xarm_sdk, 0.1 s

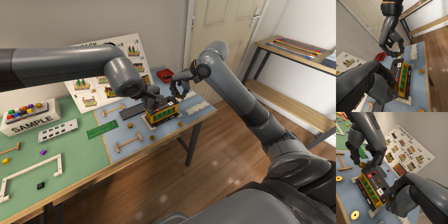R 530 -259 125, -1 1 -100, 86 51 0, 13, tips 17 31 123, 25 61 124, 6 59 124, -14 43 56. L 494 -126 127, 0 1 -100, -76 65 0, 14, tips 17 -31 124, 25 -61 125, 6 -62 125, -14 -43 57. Base. Camera 123 -32 504, 63 -27 -73, -40 -92 0
right.set_servo_cartesian([530.1, -259.4, 125.0, -180.0, -0.5, 121.0])
right.set_gripper_position(112)
right.move_thumb(16.7, 30.7, 123.2)
right.move_index(24.8, 61.0, 124.3)
right.move_middle(5.6, 58.7, 124.3)
right.move_ring(-13.6, 43.0, 56.2)
left.set_servo_cartesian([493.7, -126.0, 126.7, 179.8, 0.7, -130.6])
left.set_gripper_position(120)
left.move_thumb(16.9, -31.2, 123.6)
left.move_index(24.7, -60.6, 124.9)
left.move_middle(5.6, -61.8, 124.9)
left.move_ring(-13.5, -42.8, 56.7)
base.move(0.0, 0.0, 0.0)

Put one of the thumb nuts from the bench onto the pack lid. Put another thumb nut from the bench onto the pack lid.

right.set_servo_cartesian([556.5, -250.2, 124.9, -180.3, -0.2, 112.1])
right.set_gripper_position(0)
right.move_thumb(18.0, 40.2, 120.9)
right.move_index(23.8, 55.8, 122.6)
right.move_middle(5.6, 53.6, 122.6)
right.move_ring(-13.4, 43.1, 56.2)
left.set_servo_cartesian([530.9, -119.3, 125.6, 179.9, 0.2, -130.7])
left.set_gripper_position(1)
left.move_thumb(17.7, -40.1, 121.4)
left.move_index(24.7, -57.5, 124.0)
left.move_middle(5.6, -56.8, 122.9)
left.move_ring(-13.3, -42.1, 57.1)
